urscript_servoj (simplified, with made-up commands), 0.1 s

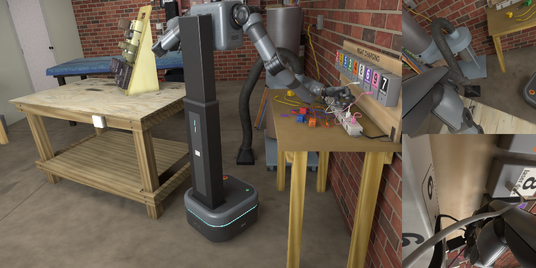R joints -5 39 -20 63 -43 -88 78, 327 -661 945, -53 -73 -43, 55 -68 49, 0, tips 15 38 108, 24 49 110, 6 45 63, -14 43 56. L joints -44 31 64 132 87 -102 -34, 181 521 1162, -21 -4 -98, -92 34 18, 71, tips 17 13 122, 29 -104 124, 6 -44 75, -13 -40 67. Torso joints 856. Base. Camera -1113 -1315 1438, 55 74 -39, 78 -62 -8
right: servoj([-0.0916, 0.6786, -0.3419, 1.0995, -0.7430, -1.5438, 1.3615])
right: rq_move(255)
right: set_thumb([0.015, 0.038, 0.108])
right: set_index([0.024, 0.049, 0.110])
right: set_middle([0.006, 0.045, 0.063])
right: set_ring([-0.014, 0.043, 0.056])
left: servoj([-0.7644, 0.5456, 1.1097, 2.3044, 1.5251, -1.7715, -0.5861])
left: rq_move(68)
left: set_thumb([0.017, 0.013, 0.122])
left: set_index([0.029, -0.104, 0.124])
left: set_middle([0.006, -0.044, 0.075])
left: set_ring([-0.013, -0.040, 0.067])
set_torso([0.856])
set_base([0.000, 0.000, 0.0000])

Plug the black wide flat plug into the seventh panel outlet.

right: servoj([-0.0911, 0.6903, -0.3711, 1.1083, -0.7192, -1.5601, 1.3731])
right: set_thumb([0.018, 0.044, 0.105])
right: set_index([0.023, 0.042, 0.105])
right: set_ring([-0.013, 0.043, 0.056])
left: servoj([-0.7646, 0.5443, 1.1079, 2.3051, 1.5234, -1.7705, -0.5867])
left: set_index([0.029, -0.106, 0.124])
left: set_middle([0.006, -0.043, 0.075])
